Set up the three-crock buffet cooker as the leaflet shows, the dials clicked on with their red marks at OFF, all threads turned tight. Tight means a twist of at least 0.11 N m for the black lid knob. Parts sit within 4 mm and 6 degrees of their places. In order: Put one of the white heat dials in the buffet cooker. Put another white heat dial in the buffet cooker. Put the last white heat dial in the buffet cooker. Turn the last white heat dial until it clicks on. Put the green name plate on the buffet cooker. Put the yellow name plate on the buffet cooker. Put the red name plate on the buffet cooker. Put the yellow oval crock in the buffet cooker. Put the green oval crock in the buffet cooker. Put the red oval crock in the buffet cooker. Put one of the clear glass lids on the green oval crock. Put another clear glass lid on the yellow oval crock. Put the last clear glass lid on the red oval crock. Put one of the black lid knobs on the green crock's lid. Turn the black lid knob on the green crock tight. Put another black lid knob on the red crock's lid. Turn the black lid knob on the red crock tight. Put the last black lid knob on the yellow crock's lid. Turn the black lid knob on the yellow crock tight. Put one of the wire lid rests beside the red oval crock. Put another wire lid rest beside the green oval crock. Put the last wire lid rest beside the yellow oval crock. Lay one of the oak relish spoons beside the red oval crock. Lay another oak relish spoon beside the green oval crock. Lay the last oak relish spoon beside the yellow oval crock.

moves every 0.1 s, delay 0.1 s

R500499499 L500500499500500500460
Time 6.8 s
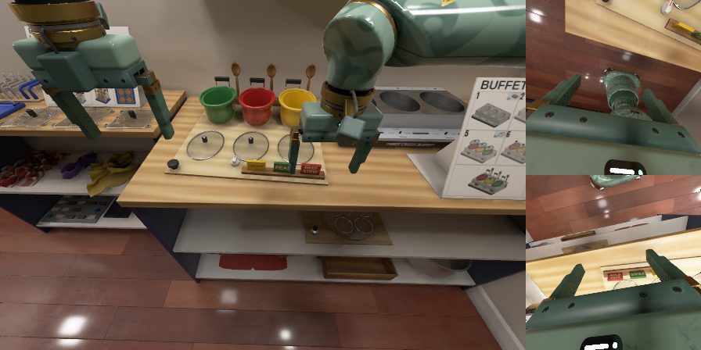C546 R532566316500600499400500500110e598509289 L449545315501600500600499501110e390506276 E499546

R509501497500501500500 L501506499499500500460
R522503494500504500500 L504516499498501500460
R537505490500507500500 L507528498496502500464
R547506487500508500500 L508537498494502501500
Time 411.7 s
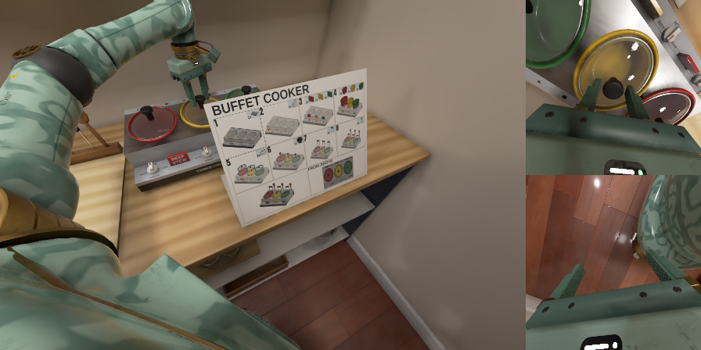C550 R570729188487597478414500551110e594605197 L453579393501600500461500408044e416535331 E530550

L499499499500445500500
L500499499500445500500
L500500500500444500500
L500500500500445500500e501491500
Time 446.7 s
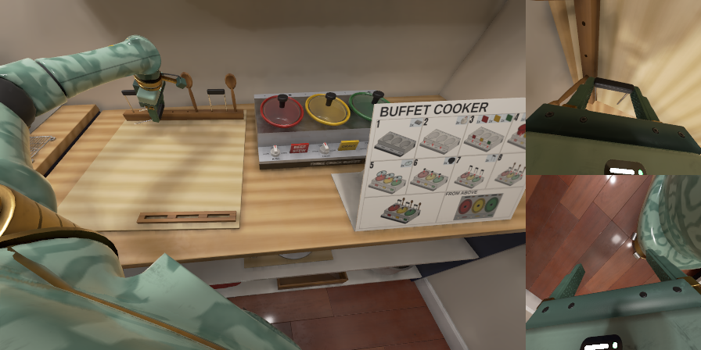C550 R570729188487597478414500551110e594605197 L415591400474591531502533406065e397539319 E530550

L537484504508488489500
L537484504508488488500
L537484504508488488500
L535484504508488489500
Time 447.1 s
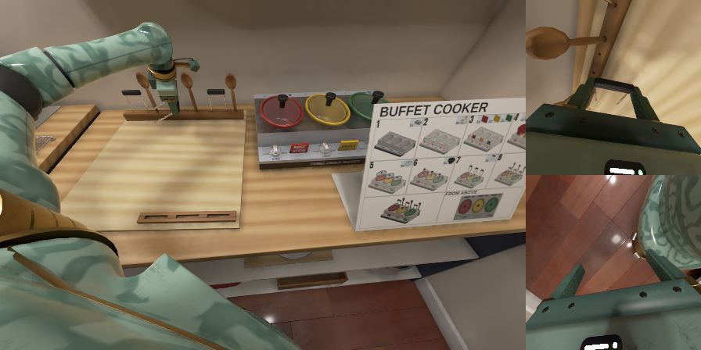C550 R570729188487597478414500551110e594606197 L431584402483591538526541413065e400536321 E530550

L536484504508488489500
L536484504508488488500
L537484504508488488500
L536483504508488489500
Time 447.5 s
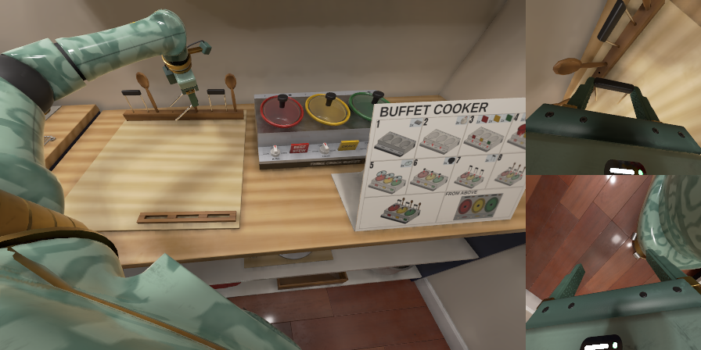C550 R570729188487597478414500551110e594606197 L447578404491588546549544425065e404535324 E530550

L536483504509488489500
L536483504509488488500
L535483504508488488500e516492509
L535483504508488489500
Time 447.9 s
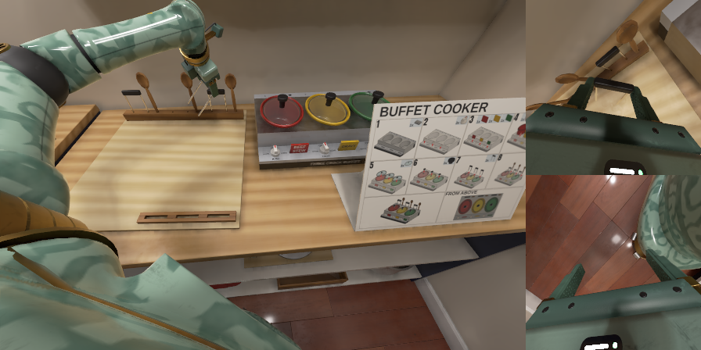C550 R570729188487597478414500551110e594606197 L462570405496584555569542441065e411533328 E530550

L536483504509488489500
L536483504509488488500
L535483504508488488500
L534483504508488489500
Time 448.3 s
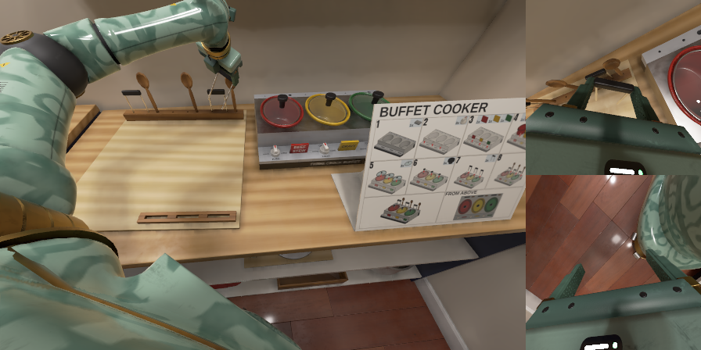C550 R570729188487597478414500551110e594606197 L478563407498577564585535460065e419530332 E530550

L535482504508488489500
L535482504509488489500
L534482504509488489500
L535482504509488488500e530492506
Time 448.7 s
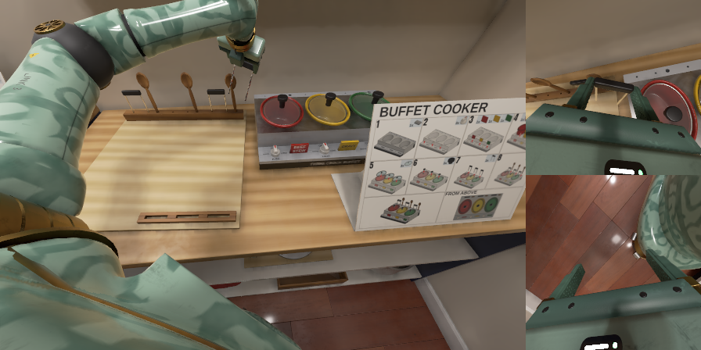C550 R570729188487597478414500551110e594606197 L493556409498569572595523481065e431528335 E530550

L534483503508488489500e531491504
L534486503508488489500e532495503
L533490503508488489500e533497502
L527504502507491491500
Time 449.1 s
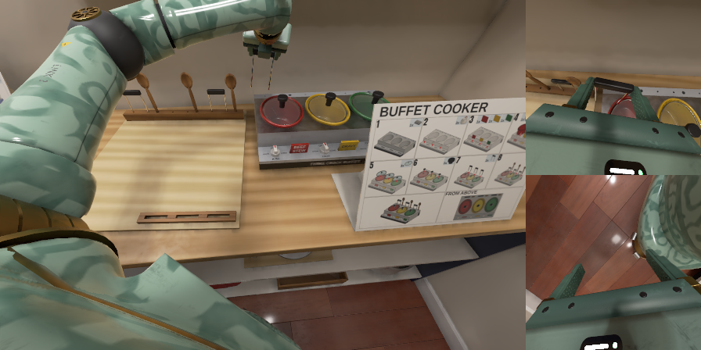C550 R570729188487597478414500551110e594605197 L507550411495561579600508501065e446525337 E530550

L519514501506494494500
L511517500503496496500
L504513500
L500507500
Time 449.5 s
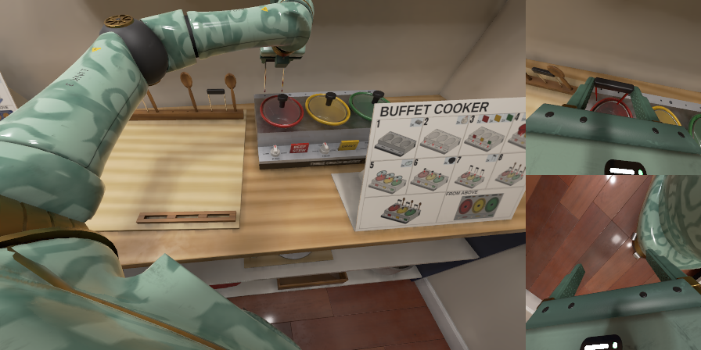C550 R570729188487597478414500551110e594605197 L513557411493558581600501508065e451528337 E530550

hold
L499500499
L500500499501500500500
hold
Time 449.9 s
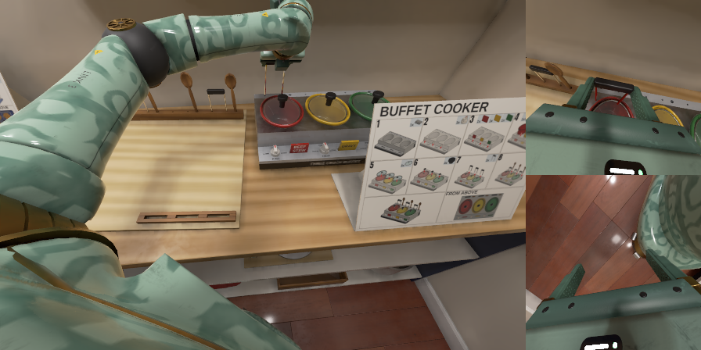C550 R570729188487597478414500551110e594605197 L513557411493557582600501508065e451529337 E530550

hold
hold
L499500509499500499500
L499502518
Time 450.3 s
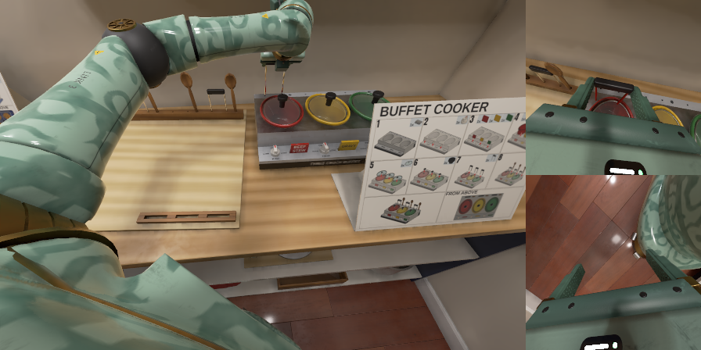C550 R570729188487597478414500551110e594605197 L513557413493558581600501508065e451529337 E530550

L499506524499501499500
L499508526499501499500
L499510520
L500511511
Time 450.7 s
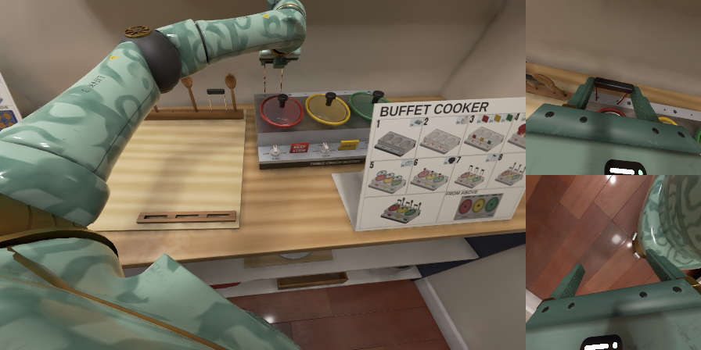C550 R570729188487597478414500551110e594605197 L513561423494560580600500508065e457532337 E530550

L500511505
L500508501
L500505501
L499502502
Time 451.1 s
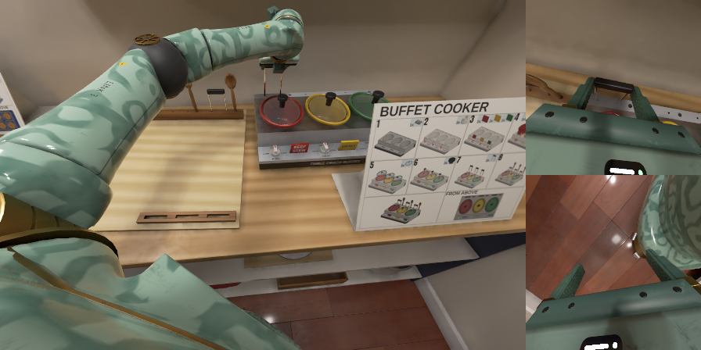C550 R570729188487597478414500551110e594605197 L513565425494559580600500507065e457534337 E530550

L500500502
L499500502
L499501501
L499502499
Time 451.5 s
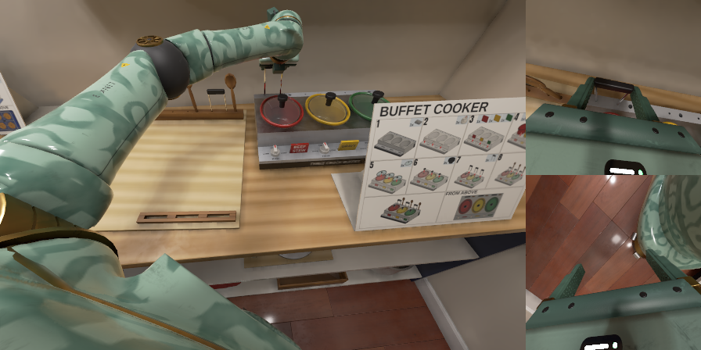C550 R570729188487597478414500551110e594605197 L513565425495560580600499507065e458534337 E530550

hold
hold
L500499499
hold
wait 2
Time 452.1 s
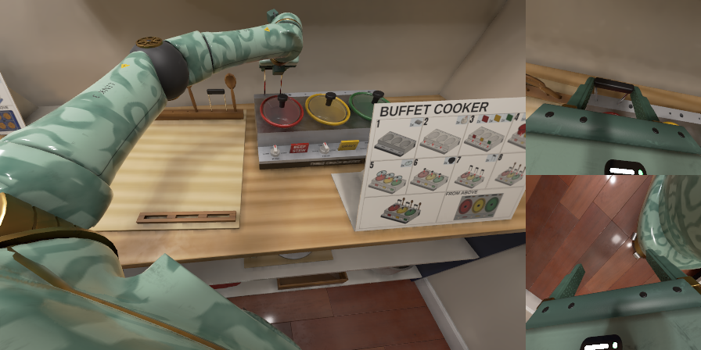C550 R570729188487597478414500551110e594605197 L513566425494559580600499507065e458534337 E530550

L500505499
L500511499
L500514500e501503500
L500513500
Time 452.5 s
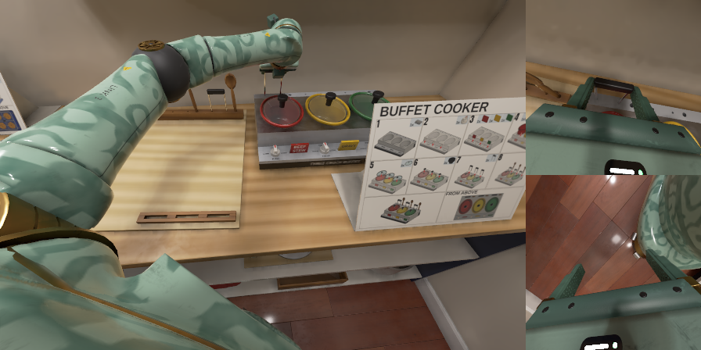C550 R570729188487597478414500551110e594605197 L513570425494559580600500507065e458536337 E530550

L500510499
L499508499
hold
hold
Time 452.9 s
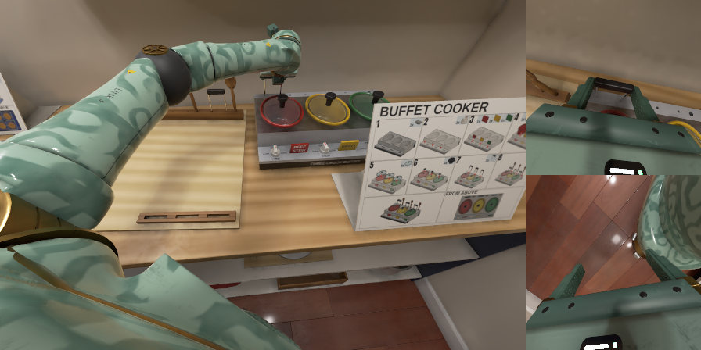C550 R570729188487597478414500551110e594605197 L513573425494559580600499507065e458537337 E530550

hold
L500500500500500500513
hold
hold
hold
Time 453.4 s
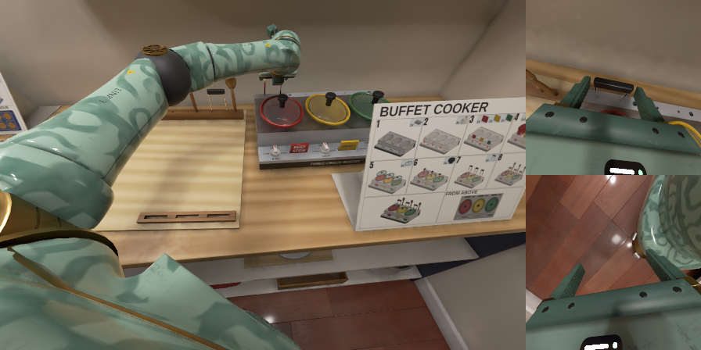C550 R570729188487597478414500551110e594605197 L513574425494559580600499507078e458537337 E530550

L500498498
L500492490
L498487482
L485490477498501500500
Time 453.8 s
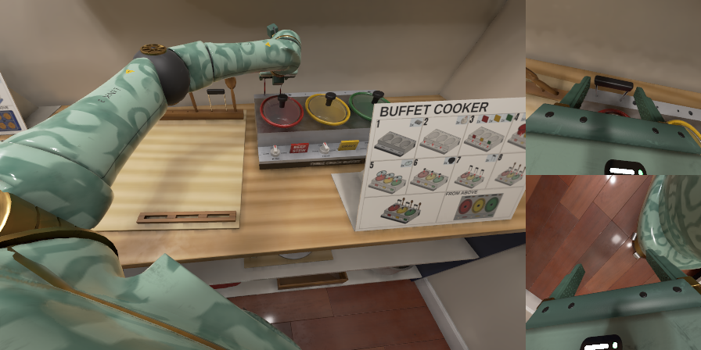C550 R570729188487597478414500551110e594605197 L513571422494559581600499507078e454536338 E530550

L469496477497501500500
L456502480496501500500
L451506482496501500500e447498493
L450507483496501500500e447499489
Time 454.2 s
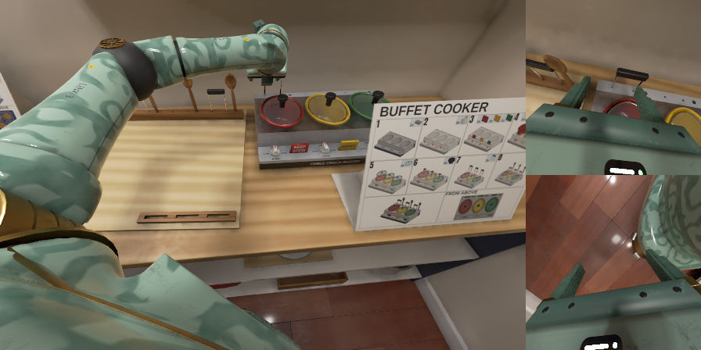C550 R570729188487597478414500551110e594605197 L499570413496562578600500505078e434535336 E530550

L449507483496501500500e449501486
L449508483495501500500e452502483
L449509485495501500500
L450511494496501500500
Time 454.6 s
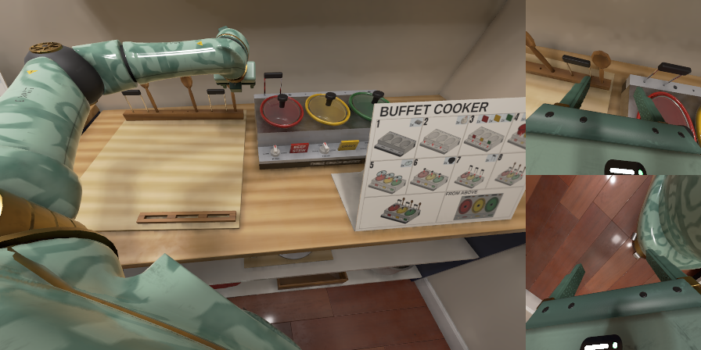C550 R570729188487597478414500551110e594605197 L478574406498566575600500503078e413536329 E530550

L453513505496501500500
L465514516497501500500
L479512522
L490509520
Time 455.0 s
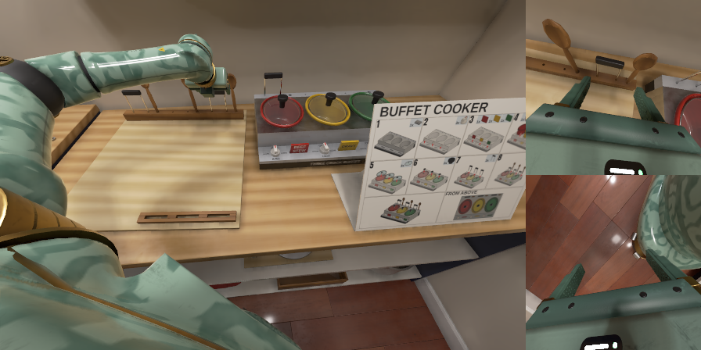C550 R570729188487597478414500551110e594606197 L461579410499569572600500502078e406538325 E530550

L496505514
L499501506
hold
hold
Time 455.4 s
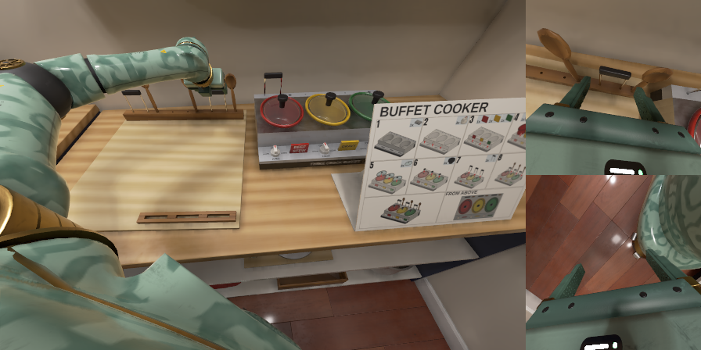C550 R570729188487597478414500551110e594605197 L459581415499569572600500502078e407539326 E530550

hold
hold
L500503507
L500507514499500499500
L501511519
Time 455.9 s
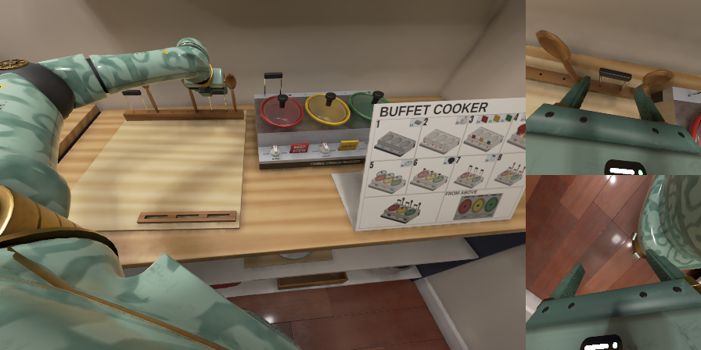C550 R570729188487597478414500551110e594605197 L459583418499570572600499502078e409539327 E530550

L500512520500501499500
L500510515
L500506510
L500502505
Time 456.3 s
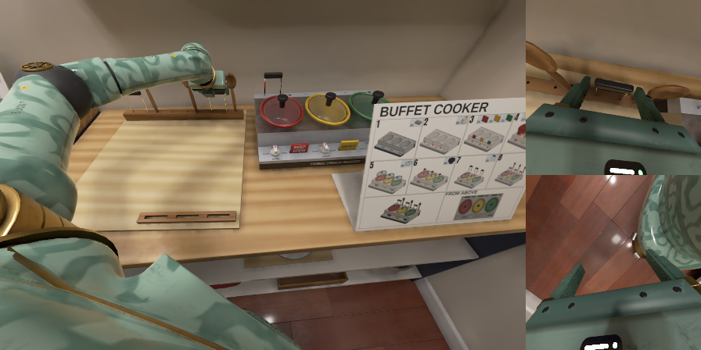C550 R570729188487597478414500551110e594605197 L459587425500570571600498501078e414541330 E530550

hold
hold
L500499500500500500494
hold
L500500499500500500494
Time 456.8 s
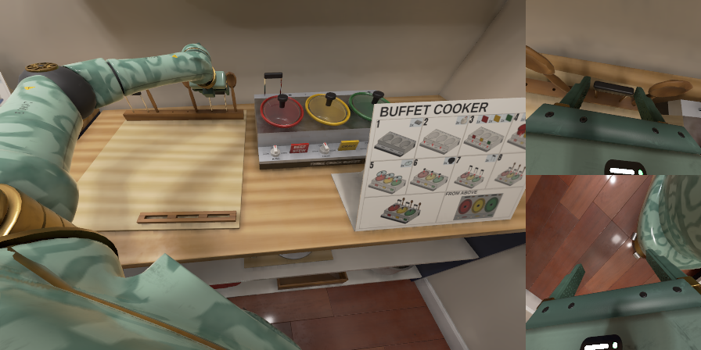C550 R570729188487597478414500551110e594605197 L459587426500570571600498501072e414541330 E530550

L500500499
L500499500500500500494
L500499500
hold
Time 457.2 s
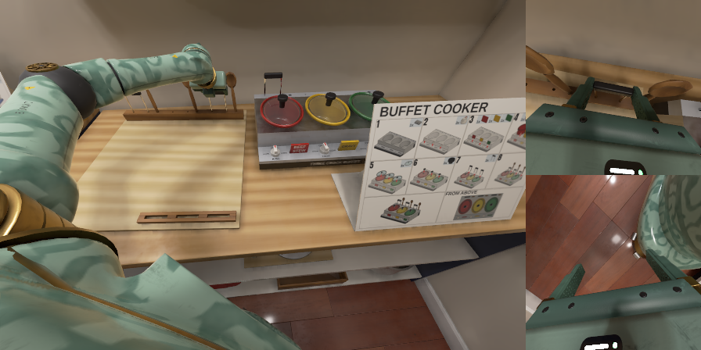C550 R570729188487597478414500551110e594605197 L459587426500570571600498501065e414541330 E530550

hold
L497489500501500498504e496493498
L495478500501500495500
L494472499500500494500
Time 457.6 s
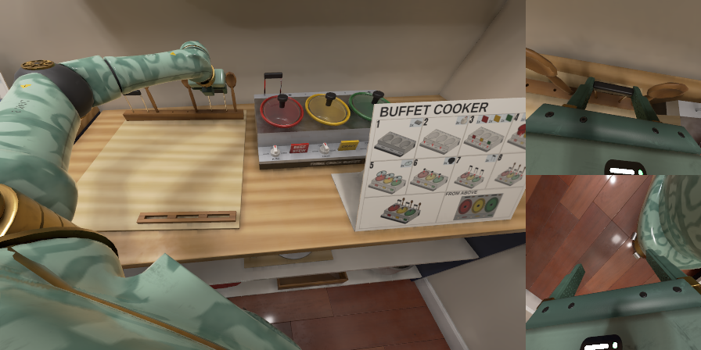C550 R570729188487597478414500551110e594606197 L458583426503570572600495501065e412539329 E530550

L495473497500500495500
L497479489
L499482482500499499500
L498474488500497500500
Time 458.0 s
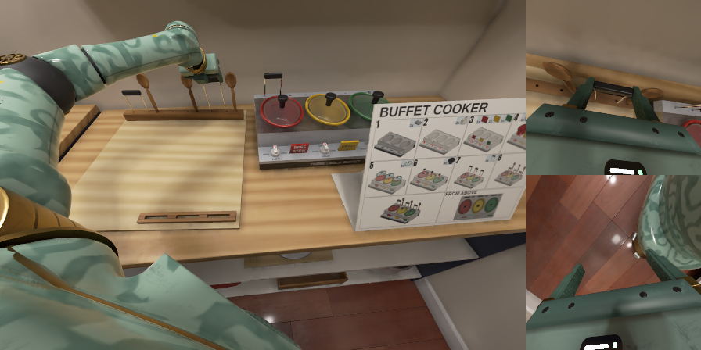C550 R570729188487597478414500551110e594606197 L457574421506569572600490502065e407537326 E530550

L497464501500495501500
L496460516500493502500
L495460526500493502500
L495465525501494501500
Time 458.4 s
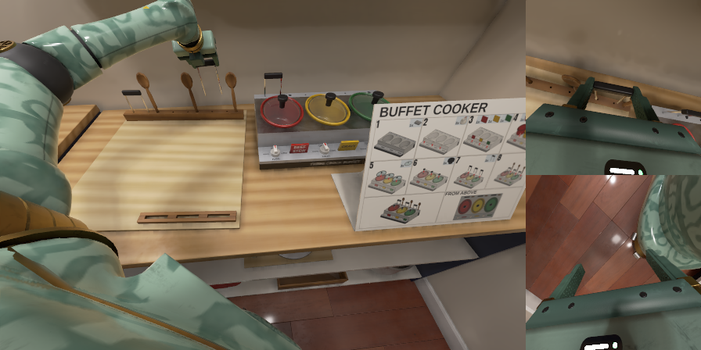C550 R570729188487597478414500551110e594606197 L455558427498570572599492510065e414532330 E530550

L496474518501495501500
L497485510501497501500
hold
hold
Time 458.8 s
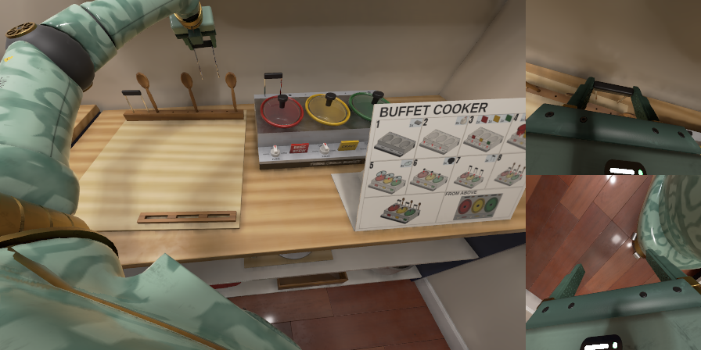C550 R570729188487597478414500551110e594606197 L454551432494569572599493514065e420529332 E530550

hold
hold
B500500499
B503498494
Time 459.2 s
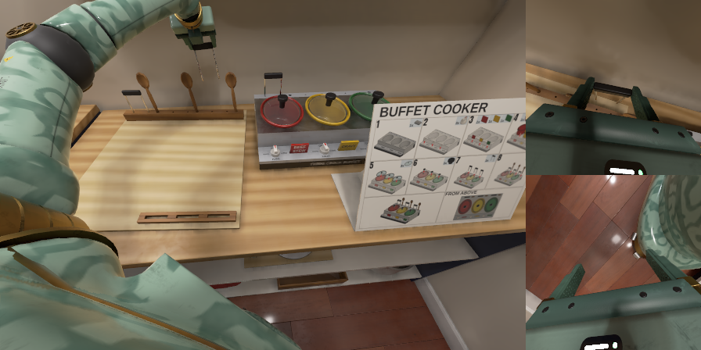C550 R570729188487597478414500551110e594606197 L454551432494569572599493514065e420529332 E530550

B507494486
B511489476
B515485466
B519481459
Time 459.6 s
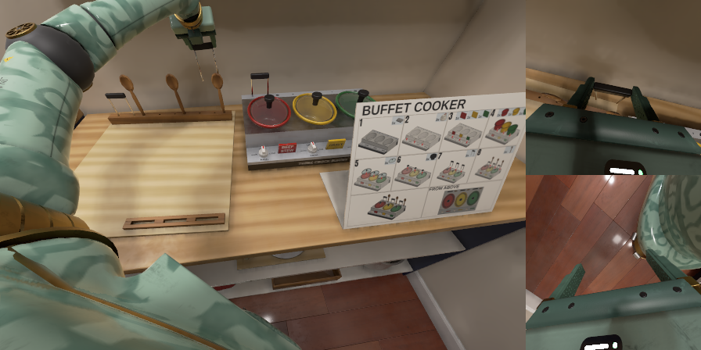C550 R570729188487597478414500551110e594606198 L454551432495569572599493514065e420529332 E530550

B523478452
B525476447
B526474443
B526473442
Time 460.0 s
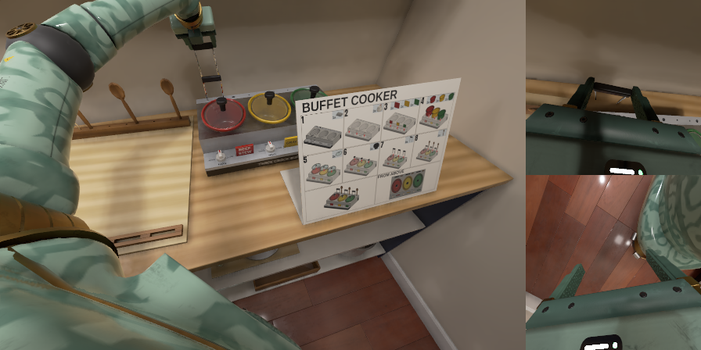C550 R570729188487597477414500551110e594606197 L454551432495569572599493514065e420529332 E530550

B526474443
B525476445
B523478450
B520480457
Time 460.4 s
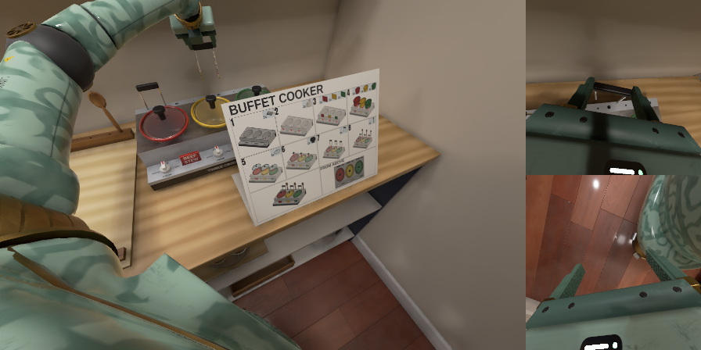C550 R570729188487597477414500551110e593606197 L454551432494569572599493515065e420529332 E530550

B517484464
B512489474
B507493484
B503497493
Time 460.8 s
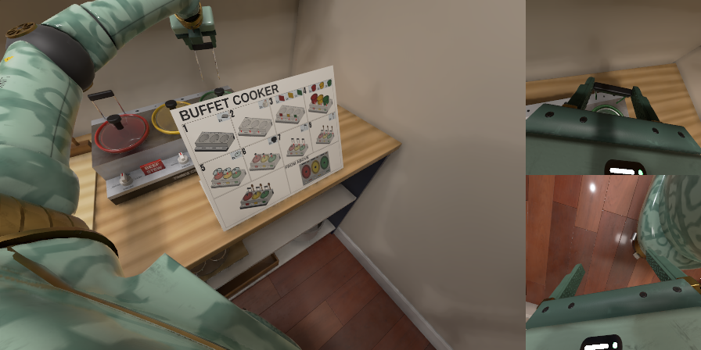C550 R570729188487597478414500551110e593606197 L454551432494569572599493515065e420529332 E530550

hold
hold
hold
hold
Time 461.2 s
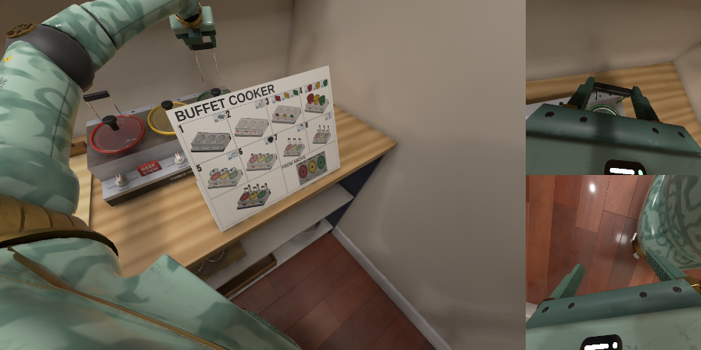C550 R570729188487597478414500551110e594606197 L454551432494569572599493514065e420529332 E530550

hold
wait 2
L500500499
L499501496500497501500
L497503492501493502500
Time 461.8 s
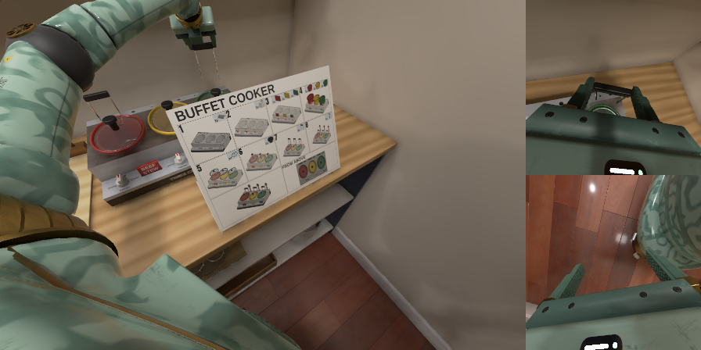C550 R570729188487597478414500551110e594606197 L454551432494569572599493515065e420529332 E530550

L496505488501489502500
L495507485501486503500
L494509484501484503500
L495509484501485503500
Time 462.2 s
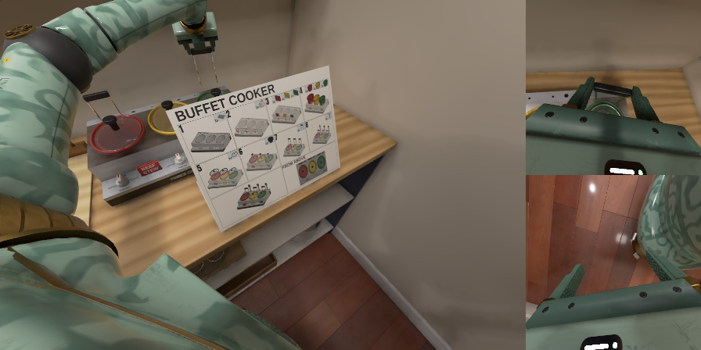C550 R570729188487597478414500551110e594606197 L452554427479567571595496532065e420530332 E530550

L495508485501487503500
L496506487501489503500
L497504491500492502500
L499502494500495501500
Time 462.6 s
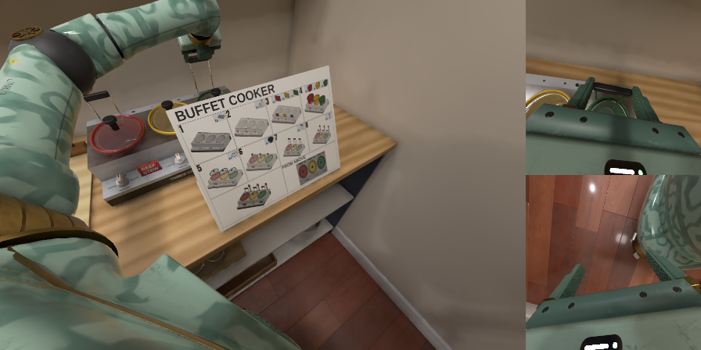C550 R570729188487597478414500551110e594606197 L450557421464565567587499549065e421530332 E530550

L499501497500497501500
hold
hold
L500499500
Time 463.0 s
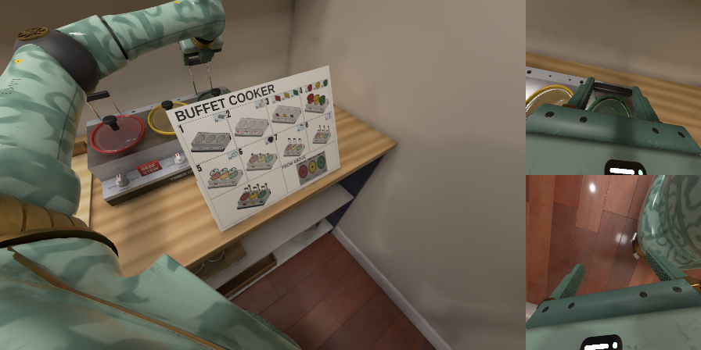C550 R570729188487597478414500551110e594606197 L450558420460565565585500552065e421530333 E530550

hold
hold
L495501507500500499500
L490503515500500498500
L487505521499500498500
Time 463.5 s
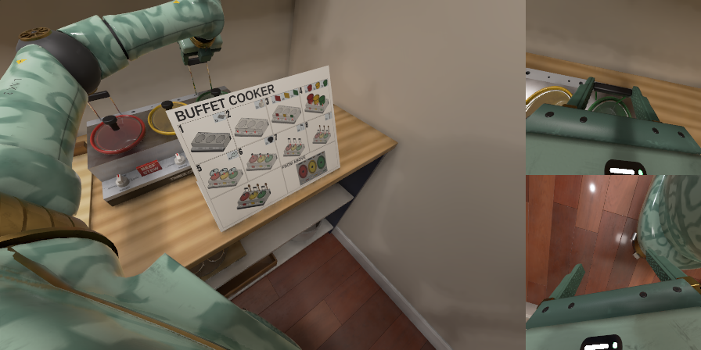C550 R570729188487597478414500551110e594606198 L448559423461566565585499552065e422531333 E530550

L486507522
L490510517500501499500
L494512510
L497511504
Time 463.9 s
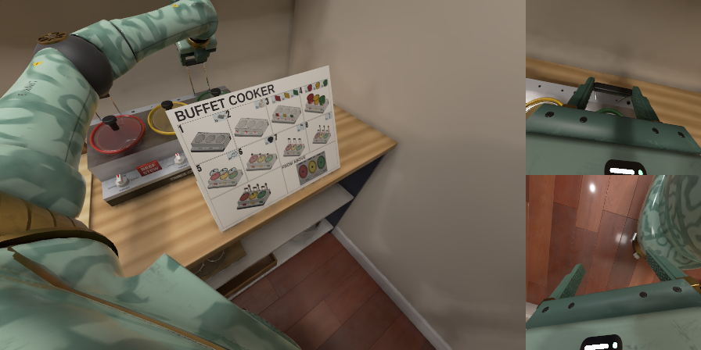C550 R570729188487597478414500551110e594606197 L443563431463567564586498552065e426533334 E530550

L499508501
L499508501
L498508503
L497508504
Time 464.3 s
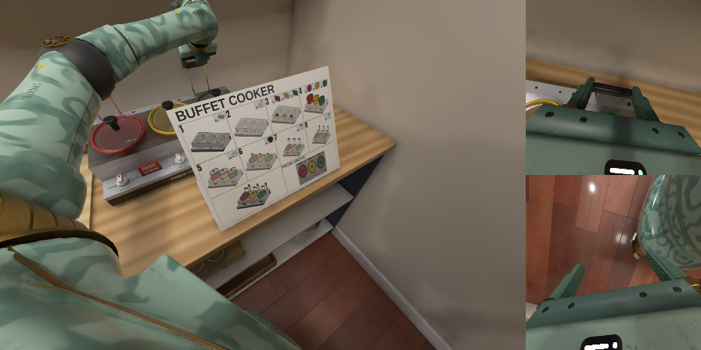C550 R570729189487597478414500551110e594606198 L443564432462566565586498552065e426533335 E530550

L497509504
L498510502
L500510500
hold
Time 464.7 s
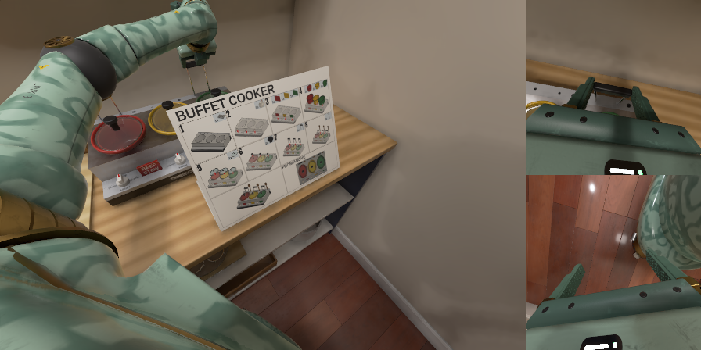C550 R570729189487597478414500551110e594606198 L443564432462565566586498552065e426534335 E530550

hold
hold
L499504501e501496500
L499499501
L500498500
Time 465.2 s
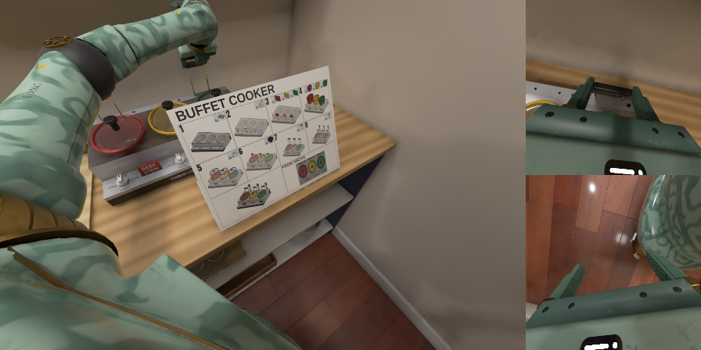C550 R570729188487597478414500551110e594606198 L443564432462566565586498552065e426532335 E530550

L501498498
L501501497
L499503499
L499503500
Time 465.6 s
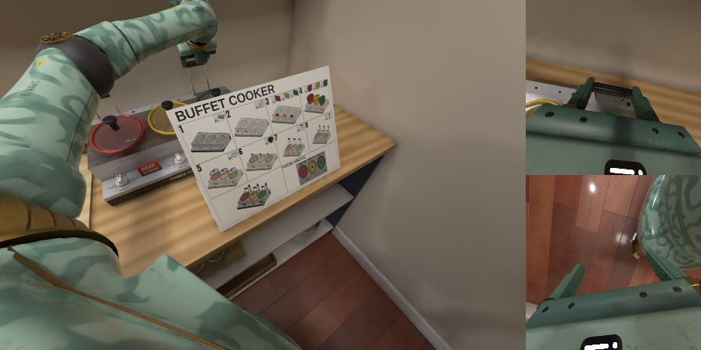C550 R570729188487597478414500551110e594606198 L443564431463567565586498552065e426532334 E530550

hold
hold
L499500500
L499498500
L498498502
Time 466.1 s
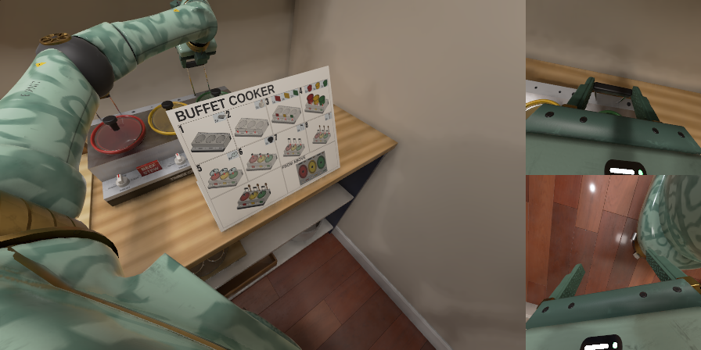C550 R570729188487597478414500551110e594606197 L443564431463567564586498552065e426532334 E530550

L498498503
L499501502
L499504501
L499503500
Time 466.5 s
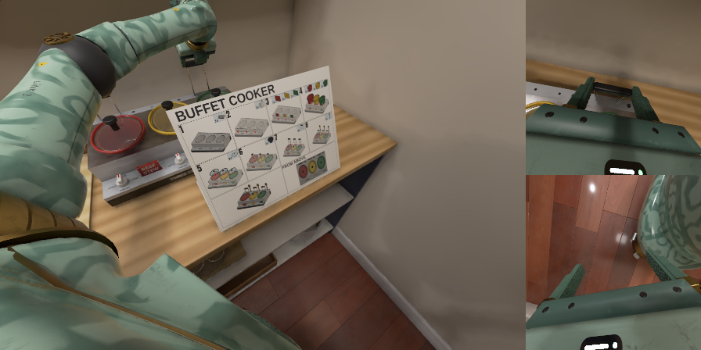C550 R570729188487597478414500551110e594606198 L443564432463567564586498552065e427533335 E530550

hold
hold
L500509499
L501519499
